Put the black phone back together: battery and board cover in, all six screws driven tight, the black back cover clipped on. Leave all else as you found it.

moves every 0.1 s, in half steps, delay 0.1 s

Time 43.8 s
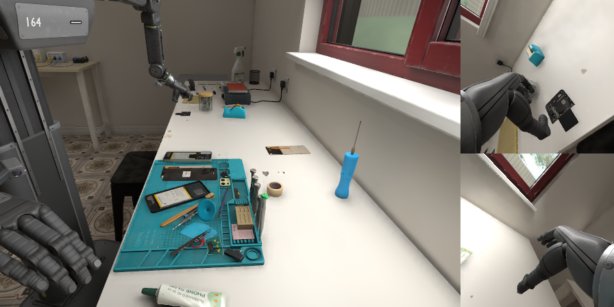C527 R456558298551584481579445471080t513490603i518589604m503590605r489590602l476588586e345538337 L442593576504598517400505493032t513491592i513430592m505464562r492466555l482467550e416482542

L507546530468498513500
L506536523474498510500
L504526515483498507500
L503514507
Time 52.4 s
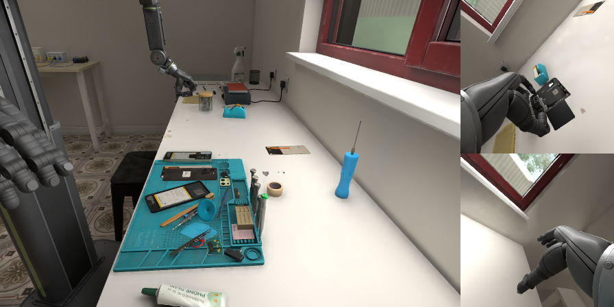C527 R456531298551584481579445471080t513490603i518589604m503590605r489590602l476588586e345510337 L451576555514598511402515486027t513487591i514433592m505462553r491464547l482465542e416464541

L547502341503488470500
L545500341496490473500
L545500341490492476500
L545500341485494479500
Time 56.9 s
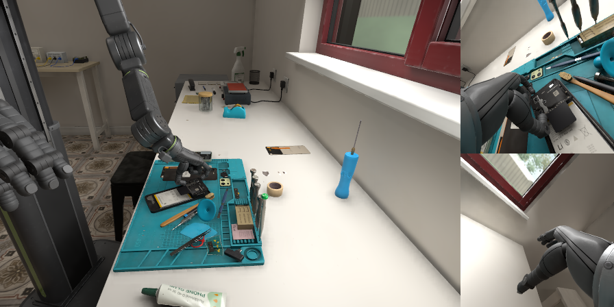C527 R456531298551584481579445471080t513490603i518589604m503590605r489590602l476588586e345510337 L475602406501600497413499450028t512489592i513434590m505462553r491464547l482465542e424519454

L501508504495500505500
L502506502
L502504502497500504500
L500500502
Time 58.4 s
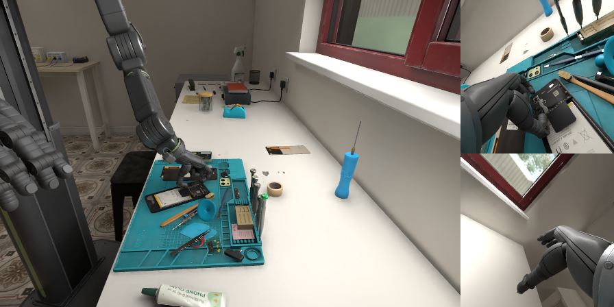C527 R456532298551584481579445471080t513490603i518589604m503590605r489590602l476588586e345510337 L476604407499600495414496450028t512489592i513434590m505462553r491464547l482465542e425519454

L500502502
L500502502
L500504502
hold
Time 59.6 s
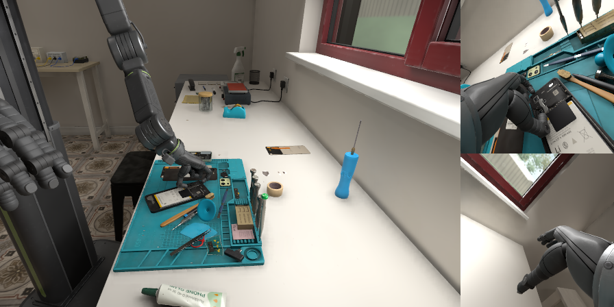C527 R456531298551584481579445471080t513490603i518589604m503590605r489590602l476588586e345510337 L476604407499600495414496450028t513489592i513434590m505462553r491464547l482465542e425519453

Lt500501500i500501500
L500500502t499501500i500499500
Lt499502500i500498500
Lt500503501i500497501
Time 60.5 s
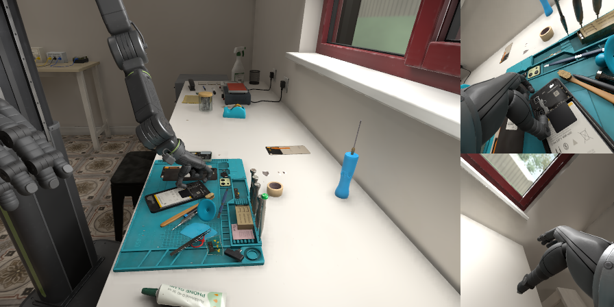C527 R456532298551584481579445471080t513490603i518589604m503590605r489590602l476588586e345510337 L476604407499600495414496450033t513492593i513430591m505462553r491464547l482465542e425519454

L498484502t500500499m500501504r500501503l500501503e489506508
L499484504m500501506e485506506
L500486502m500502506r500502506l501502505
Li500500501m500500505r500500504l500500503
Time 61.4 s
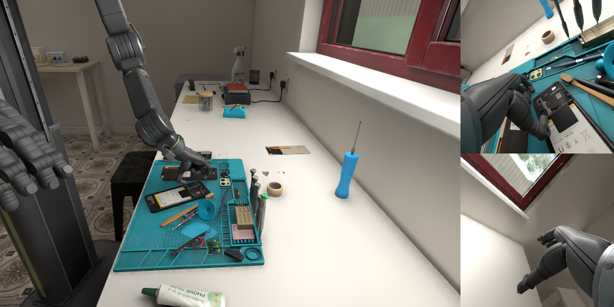C527 R456531298551584481579445471080t513490603i518589604m503590605r489590602l476588586e345510337 L476601407499600495414496450033t513492592i513430592m505463562r492466554l481466548e423520455

hold
hold
Lt500499499i500500499l501501501
L500500500500504500500t500494499i500506499
L500500498500508500500t501488499i501511500e494502497
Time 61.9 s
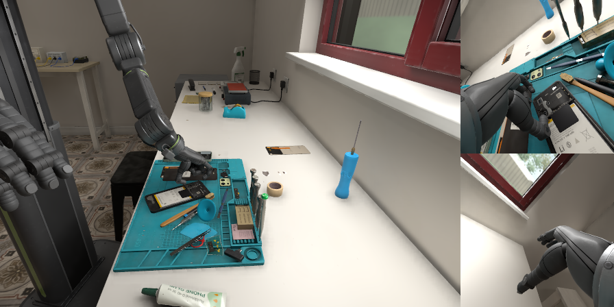C527 R456532298551584481579445471080t513490603i518589604m503590605r489590602l476588586e345510337 L476601407499600495413496450031t513491591i513431592m505463562r492466555l482467550e423520455

L501500496502514500500t500495499i500503499e492502499
L501498494502518498500t501487497i502512496m500500498r500500498l500500499
L501498494502520498500t501500500i500503500m500500501r500501500l500500501
L503498494502520498500i500504501m500500501r500500501
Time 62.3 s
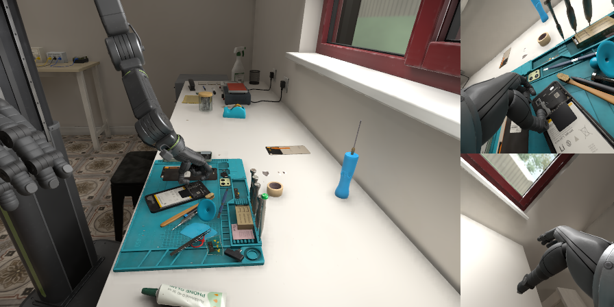C527 R456531298551584481579445471080t513490603i518589604m503590605r489590602l476588586e345510337 L476601406498600496409497458013t513479589i514443590m505463561r492466554l482467549e422520455

L503500492502520498500t501502501m500500501r500500501l500500501
L503500494502518498500t500497499i501505499
L503500492502520498500t501485495i503515493m500500497r500500498l500500498
L503498494502520498500t500498500i500501500m500501500r500500499l500500499
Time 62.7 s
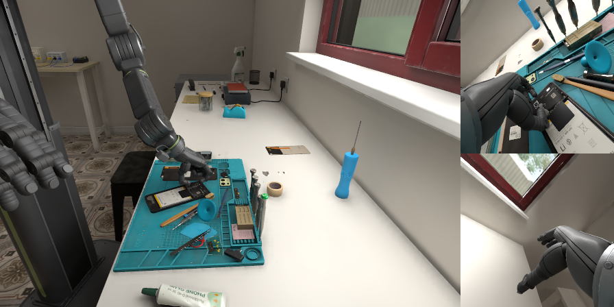C527 R456532298551584481579445471080t513490603i518589604m503590605r489590602l476588586e345510337 L477601404499600498405498468010t514477589i515447590m505463562r492466555l482467550e423520456

L501498494502520498500t500502501i499494502m500500501r500500501
L501498494500520498500i498490504r500500501
L501498492500518498500
L503500494502518500500
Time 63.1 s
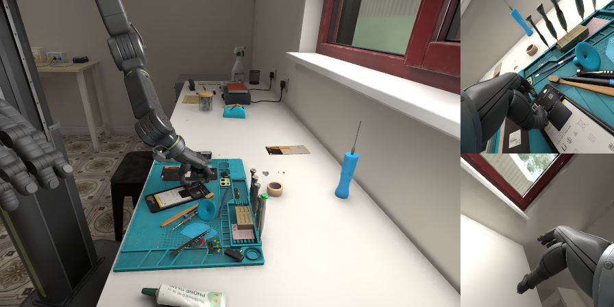C527 R456531298551584481579445471080t513490603i518589604m503590605r489590602l476588586e345510337 L477601403500600499402499478014t514479590i514442592m505463563r492466556l482467549e423520457

L503502494502516500500
L502506498502512500500
L500510498
L498514500
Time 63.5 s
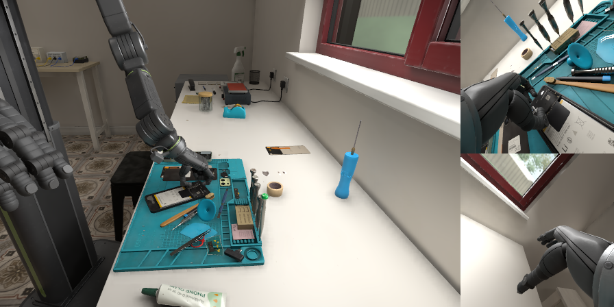C527 R456531298551584481579445471080t513490603i518589604m503590605r489590602l476588586e345510337 L478602402499600500401499486014t514479590i514442592m505463563r492466555l482467549e424520457

hold
L498506502
hold
hold
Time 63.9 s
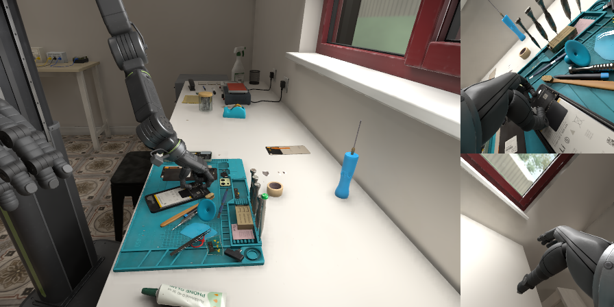C527 R456531298551584481579445471080t513490603i518589604m503590605r489590602l476588586e345510337 L478604402499600500401499486014t514479590i514442592m505463563r492466555l482467549e424519456

hold
L498502502
L498506502
L498512502
L500516502
L497520504
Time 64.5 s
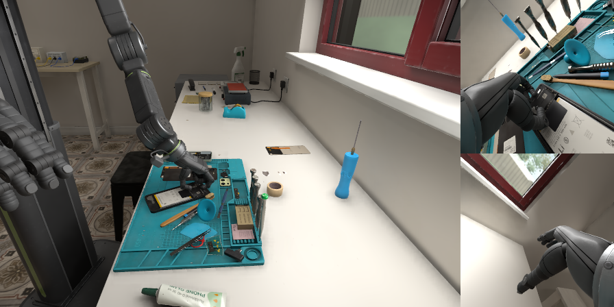C527 R456531298551584481579445471080t513490603i518589604m503590605r489590602l476588586e345510337 L478604402500600500401500486014t514479590i514442591m505463563r492466555l482467549e424519455

L497520504
hold
L499516504t500497501i500502501m500500499
Lt501492499i501507499m500500497r500500498l501500499
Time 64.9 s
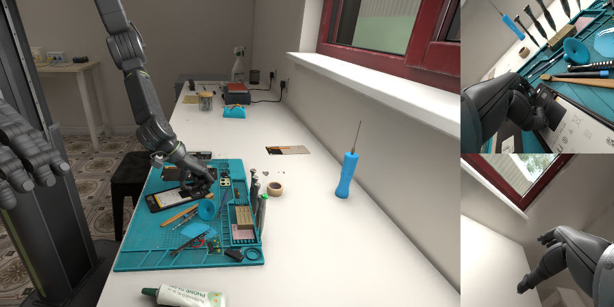C527 R455531298551584481578445471080t513490603i518589604m503590605r489590602l476588586e345510337 L478605402500600500401500486014t514479589i514441589m505463563r492466555l482467549e425519454

Lt501487497i502512497l501500498
L499514504t502485496i502513496m500500497r500500497
Lt501490498i501508498m500500497l501500498
Lt501499502i500500503r500500498l500500498
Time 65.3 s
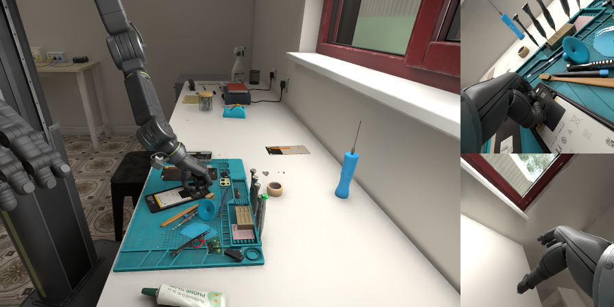C527 R456531298551584481578445471080t513490603i518589604m503590605r489590602l476588586e345510337 L478606402500600500401500486000t515467585i516452586m505463559r492466553l483467547e425519453

Lt500505503i499496504m500500497r500500498
R497500504 L497506504t500508504i499493505r500500498l500500498
R491508507501498504500 L497492504t499510504m500500497r500500498
R480520513503496509500 L497476504500502500500i498492505r500499498l500499499
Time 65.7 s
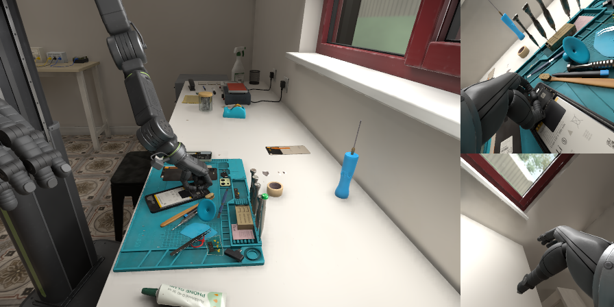C527 R455532298551584481579446471080t513490603i518589604m503590605r489590602l476588586e345510337 L478605402500600500401500486000t515470587i516451587m505463556r492467551l482467545e424519454

R464536521504492515500 L498450500497508493500t500507503m500499500r500499499
R449552530505490521500 L496428497492518487500t500504502i499496502m500500508r500500505l500501505
R429566539508488528500 L493416491486532475500t500504501i499497501l500501505
R431564538508488528500 L491426491484538471500
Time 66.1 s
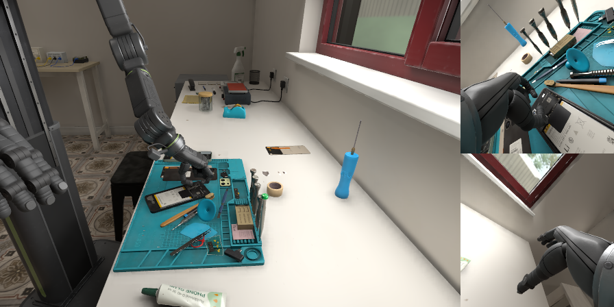C527 R449539302543589486585455473080t513490603i518589604m503590605r489590602l476588586e339506336 L478596401505600497400505494011t514478591i514443592m505464561r492467553l482467548e422521463

R451544527 L493452493i500498500
R478522513 L495476495494516487500r500500501
hold
hold
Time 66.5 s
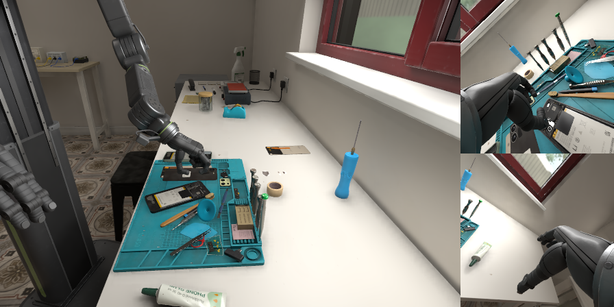C527 R442545305536593489589462475080t513490603i518589604m503590605r489590602l476588586e335502334 L477590400514599491401515506014t514479591i514442592m505463563r492467555l482467550e421521470

L500500502
hold
L498498502
R491504507500498502500 L498492502497504495500
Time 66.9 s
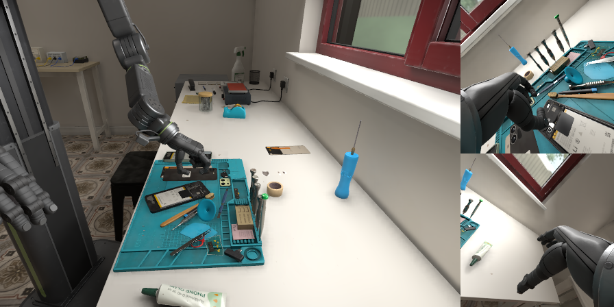C527 R442545305536593490589463475080t513490603i518589604m503590605r489590602l476588586e335502334 L477590400515598490401515506014t514479591i514441592m505463563r492467555l482467550e421521470

R482514509501498506500 L498486498493508491500
R469528517502494511500 L496474497489518482500
R458540524504492515500 L495462493484526473500
R457540526505492517500 L493452491479534466500
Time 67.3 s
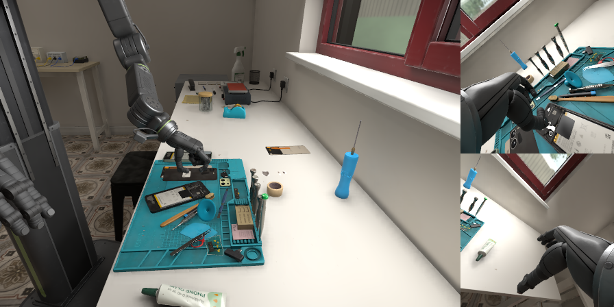C527 R439549307532594491592467477080t513490603i518589604m503590605r489590602l476588586e333500333 L477587399521596484404523512014t514479591i514441592m505463563r492467555l482467550e421521474

R462534522504494515500 L492446487476542460500
R473522514502496511500 L491450482482552461500
L493460479489560464500
L494472475502566472500
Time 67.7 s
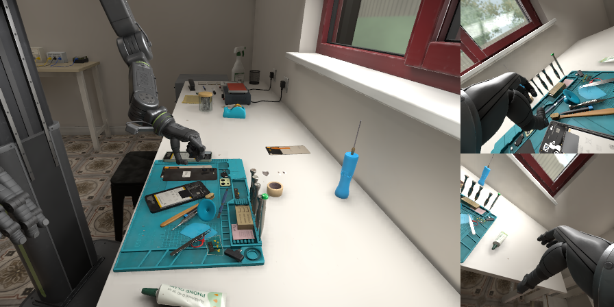C527 R433554310526596494594474479080t513490603i518589604m503590605r489590602l476588586e331498333 L477578395535588467417545533014t514479591i514441592m505463563r492467555l482467550e422519483

L496484473513568480500
R500500502 L496490471524568488500
L497494469530568493500
L499496469533566499500
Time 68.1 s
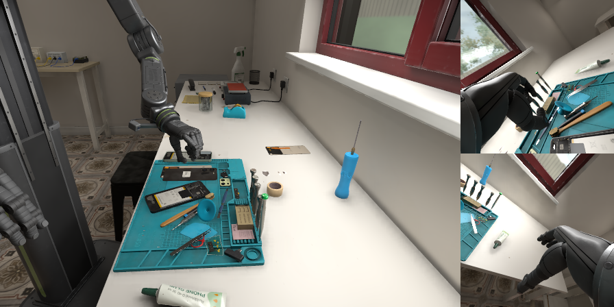C527 R433554310525597494594474480080t513490603i518589604m503590605r489590602l476588586e331498332 L476576390530588464439547565014t514479591i514441592m505463563r492467555l482467550e432515486

L499496469536566504500
L499500469539564510500e659390442
L500504472541564512500e663366406
L504512476540562516500e644354373
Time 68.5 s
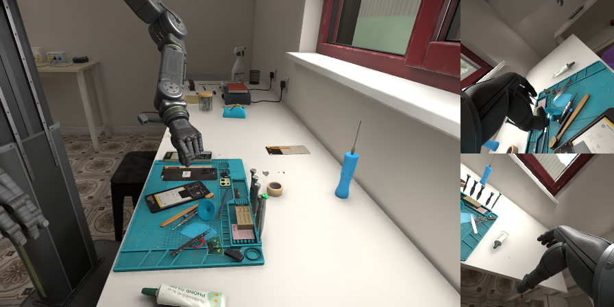C527 R434554310525597494594474480080t513490603i518589604m503590605r489590602l476588586e331498332 L474577384515595473467530589014t514479591i514441592m505463563r492467555l482467550e455501478

L509518481542560519500e606366353
L512520486540556518500
L512520486536550518500
L508514485528540515500e501470405
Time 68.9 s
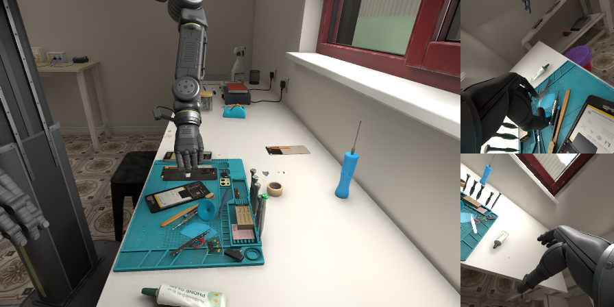C527 R434554310525597494594474480080t513490603i518589604m503590605r489590602l476588586e330498333 L474581381500600491495509600014t514479591i514441592m505463563r492467555l482467550e468484457

L504510488520530511500
L501506494513518506500
hold
hold
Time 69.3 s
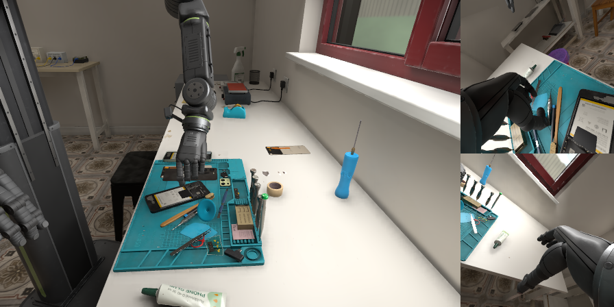C527 R433554310525597494594474480080t513490603i518589604m503590605r489590602l476588586e330498333 L475582380495600501509500600014t514479591i514441592m505463563r492467555l482467550e466483449

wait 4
R497498504
hold
hold
R497498504
hold
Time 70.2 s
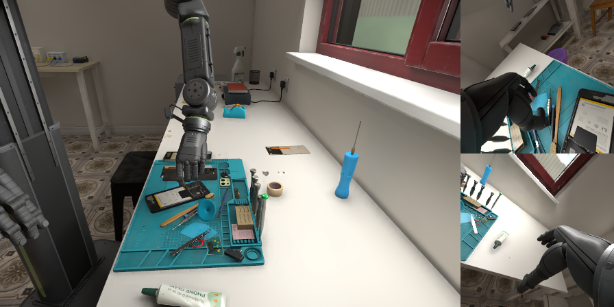C527 R433554310525597494594474480080t513490603i518589604m503590605r489590602l476588586e330498333 L475582380495600501509499600014t514479591i514441592m505463563r492467555l482467550e466483448

hold
B501501502
B507507510
B518518522
B528529536
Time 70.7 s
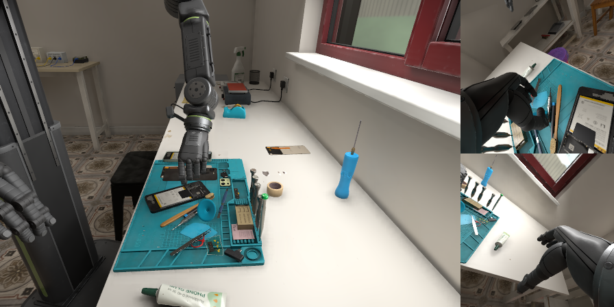C527 R439554313526596495595473482080t513490603i518589604m503590605r489590602l476588586e337498334 L478582384495600501506499600014t514479591i514441592m505463563r492467555l482467550e469483454

B536538546
B540543553
B541544555
B538541552
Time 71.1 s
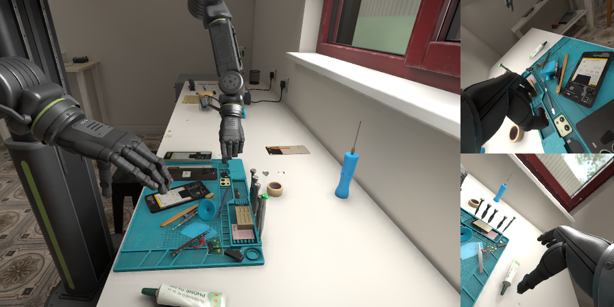C527 R475554340526597498597474496080t513490603i518589604m503590605r489590602l476588586e368498344 L503583415494600500491500600014t514479591i514441592m505463563r492467555l482467550e482483481

B533535544
B525526533
B514515519
hold
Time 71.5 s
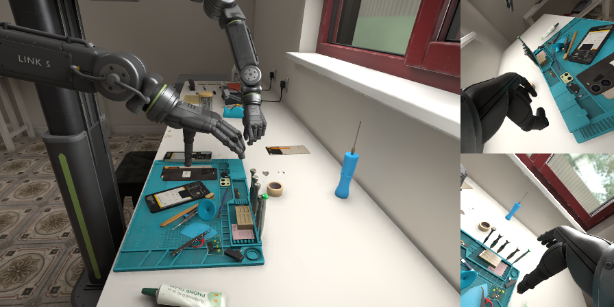C527 R495554360526597501596474506080t513490603i518589604m503590605r489590602l476588586e388497352 L516582438494600499481500598014t514479591i514441592m505463563r492467555l482467550e488482501

hold
hold
hold
hold
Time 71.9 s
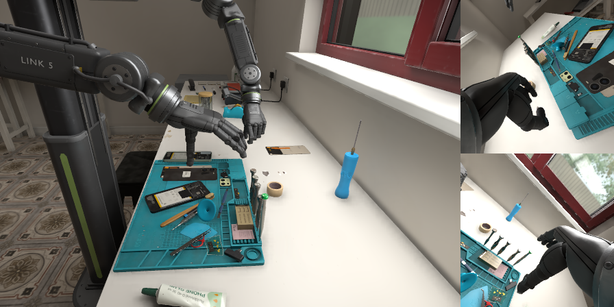C527 R493554358526596502596474506080t513490603i518589604m503590605r489590602l476588586e389498352 L514582436495600500481499598014t514479591i514441592m505463563r492467555l482467550e488483501

hold
hold
hold
hold
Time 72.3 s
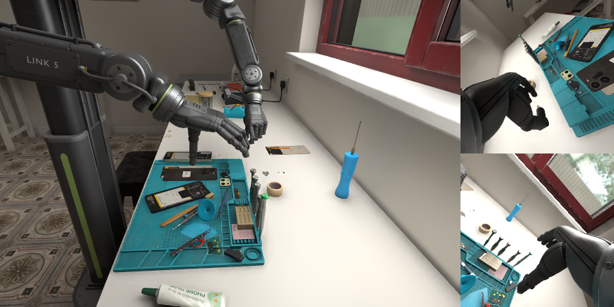C527 R494554359526597501596474506080t513490603i518589604m503590605r489590602l476588586e389498352 L515582437494600499481499598014t514479591i514441592m505463563r492467555l482467550e488483501

L498498500
hold
hold
hold
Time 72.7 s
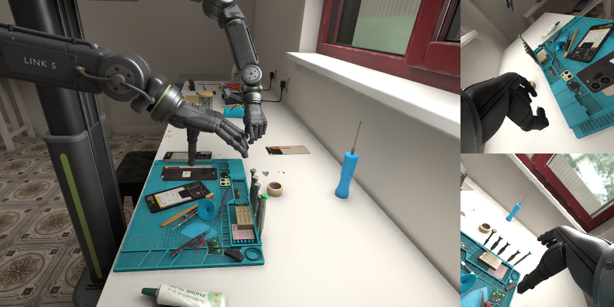C527 R494554359526597501596474506080t513490603i518589604m503590605r489590602l476588586e389498352 L515582437494600500481499598014t514479591i514441592m505463563r492467555l482467550e488483501

hold
Rr500499500
Ri501500500r500485501l500495502
Ri502500500m501500500r500459492l502472506
Rm502500500r502447467l506450491
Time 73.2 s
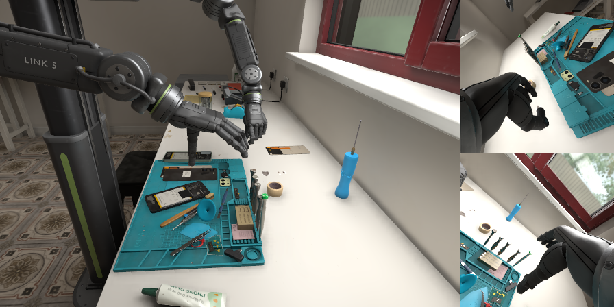C527 R494554359526597501596474506080t513490603i518589604m503590605r489581603l477585587e389498352 L515582437494600500481499598014t514479591i514441592m505463563r492467555l482467550e488483501

Rr502461457l506451467
Rr502483465l502473462
Rl501493474
Rr500499494l501501489
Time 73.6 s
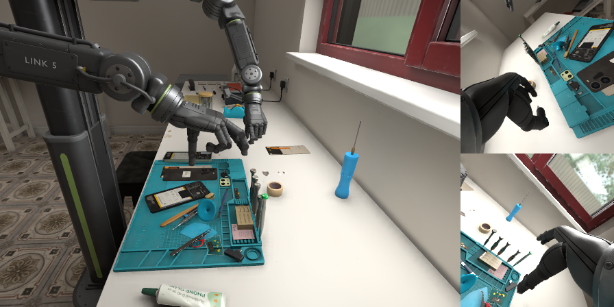C527 R494554359526597501596474506080t513490603i520589604m505590605r491533561l481532557e389498352 L515582437494600500481499598014t514479591i514441592m505463563r492467555l482467550e488483501

Rt500502501i500495501m500498500r500501496
Rt500507501i500490501m500492500r500501497
Rt500511501i500486501m500488500
Rt500512501i500488500m500488500
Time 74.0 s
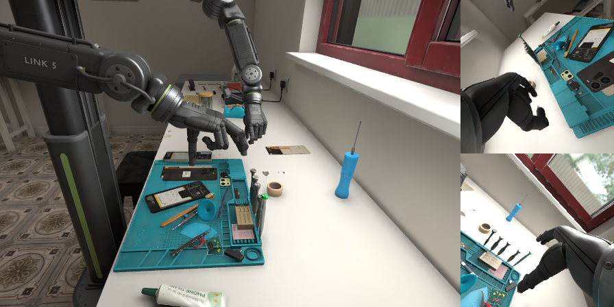C527 R494554359526597501596474506077t513494604i520581605m505585605r492534556l482532551e389498352 L515582437494600500481499598014t514479591i514441592m505463563r492467555l482467550e488483501

Rt500512500i500489500m500488500
Rt500512500i500489500m500488500
Rt500512500i500489500m500488500
Rt500512500i500490500m500488500
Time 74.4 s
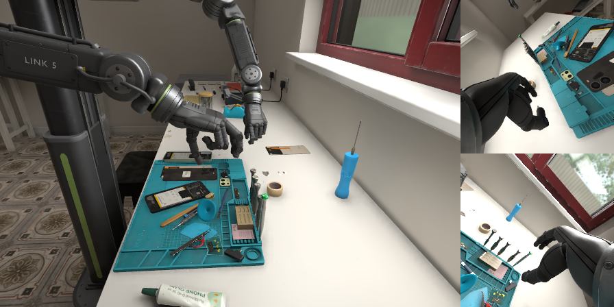C527 R494554359526597501596474506047t513508605i520567606m505570605r492534556l482532551e389498352 L515582437494600500481499598014t514479591i514441592m505463563r492467555l482467550e488483501

Rt500510500i500495500m500495500
Rt500503500i500497500m500495500
Rt500503500m500497500
Rt500509498i500494499m500494499r500500499l500501499
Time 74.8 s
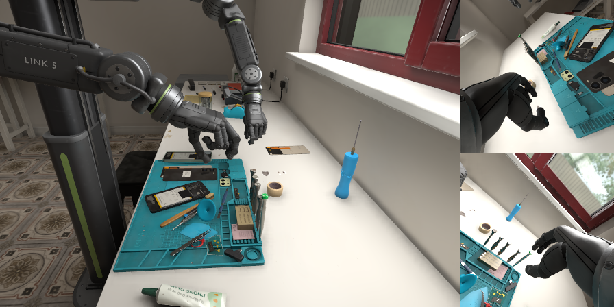C527 R494554359526597501596474506030t513518605i520560606m505561605r492534556l482532551e389498352 L515582437494600500481499598014t514479591i514441592m505463563r492467555l482467550e488483501

Rt500501500i500499500m500499500
Rt499500500
Rt500497500
Rt500499500
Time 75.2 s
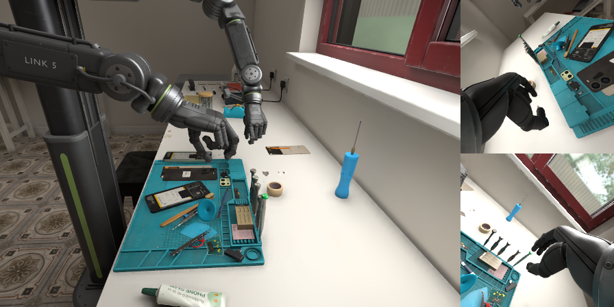C527 R494554359526597501596474506025t512520604i520558605m505559605r492534555l482533550e389498352 L515582437494600500481499598014t514479591i514441592m505463563r492467555l482467550e488483501

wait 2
R508506499500500502500
R521514497501500506500
R540526492502500512500
R556536489501500516500
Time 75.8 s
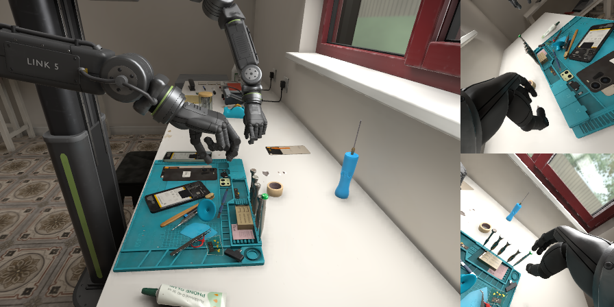C527 R496556359524597502597476506026t512520604i520558606m505559605r492534555l482533550e393499351 L515582437495600500481499598014t514479591i514441592m505463563r492467555l482467550e488483501

R567544486501500520500
R571548485501500522500
R573548485502500523500
R569548487502500523500
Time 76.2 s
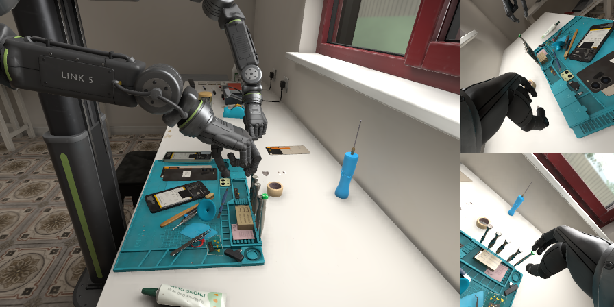C527 R506563356513599503599487506026t512520604i520558606m505559605r492534555l482533550e408504347 L515582437494600500481499598014t514479591i514441592m505463563r492467555l482467550e488483501

R556550489501500518500
R542552492500500512500
R523556498
R508562501499500504500
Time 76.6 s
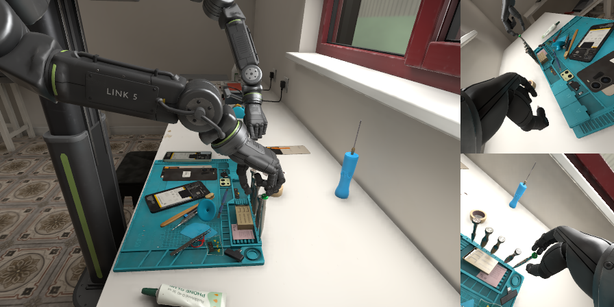C527 R516571354504600504600496506024t512520604i520558606m505556603r492534555l482533550e421506347 L515582437495600500481499598014t514479591i514441592m505463563r492467555l482467550e488483501

R497570504
R493570503
R494566501m501521516
R500538498m501510505
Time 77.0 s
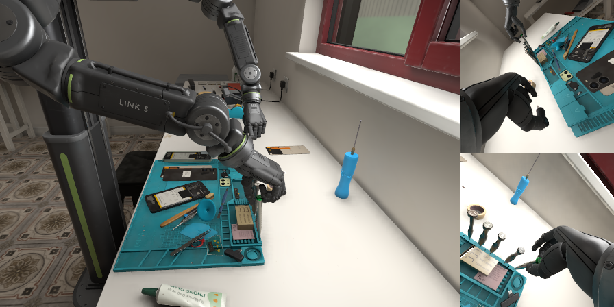C527 R516580354502600504600498506024t513520604i520558606m505556604r492534555l482533550e424508350 L515582437495600499481500598014t514479591i514441592m505463563r492467555l482467550e488483501

R496516501m500501501
Rm500498499
hold
hold
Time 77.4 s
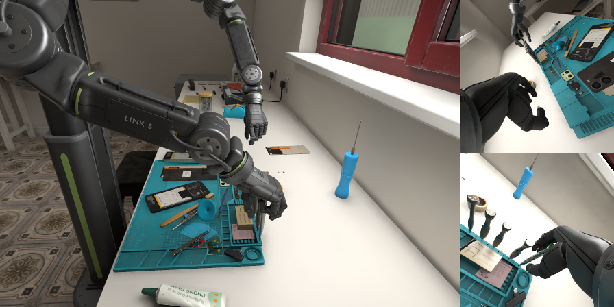C527 R516584354502600504600498506026t512520604i520558606m505559606r492534555l482533550e425509350 L515582437495600500481499598014t514479591i514441592m505463563r492467555l482467550e488483501

hold
hold
hold
hold
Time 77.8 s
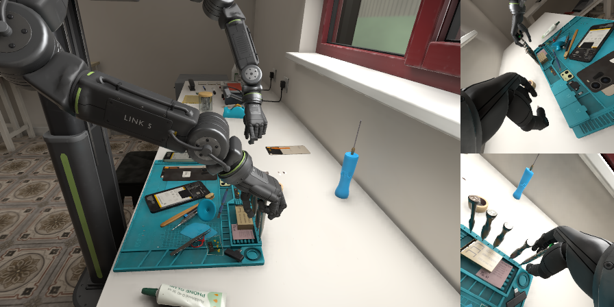C527 R516584354502600504600498506026t512520604i520558606m505559605r492534555l482533550e425509350 L515582437494600500481499598014t514479591i514441592m505463563r492467555l482467550e488483501

hold
Rt500502500i500497500m500498500
Rt500504500i500494500m500495500
Rt500504500
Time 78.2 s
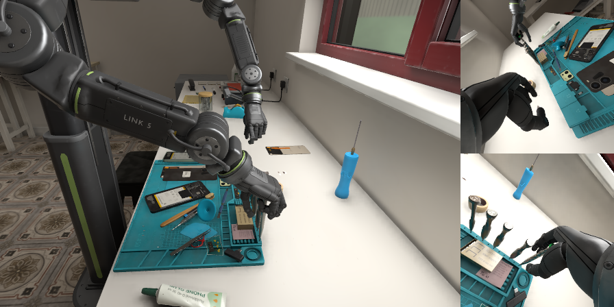C527 R516584354502600504600497506024t513521604i520557606m505558605r492534555l482533550e425509350 L515582437495600500481499598014t514479591i514441592m505463563r492467555l482467550e488483501

Rt500504500i500494500m500495500
Rt500504500i500494500m500495500
Ri500494500m500495500
Rt500504500i500494500m500495500
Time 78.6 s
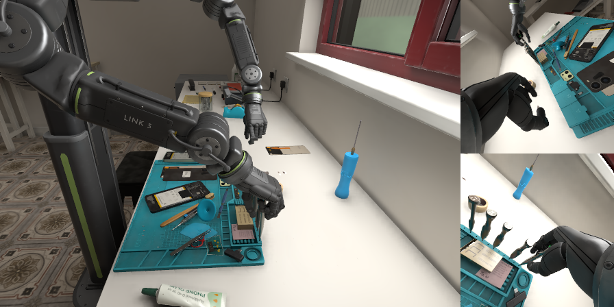C527 R516584354502600504600497506012t513526604i520550606m505552605r492534555l482533550e425509350 L515582437494600500481499598014t514479591i514441592m505463563r492467555l482467550e488483501

Rt500504500i500494500m500495500
Rt500504500i500495499m500495500
Rt500504500i500496499m500497500
Rt500502499i500497499m500499499
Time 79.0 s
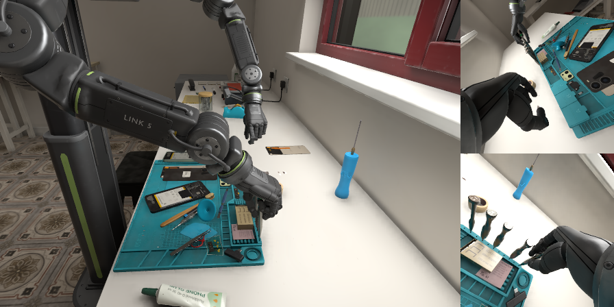C527 R516584354502600504600497506003t513529605i520543606m505547606r492534555l482533550e425509350 L515582437494600500481499598014t514479591i514441592m505463563r492467555l482467550e488483501

Rt500504499m500498499r500500499l500500499
Ri499497499m500496498r500500498l500500498
Rt500504499
Rr500500498
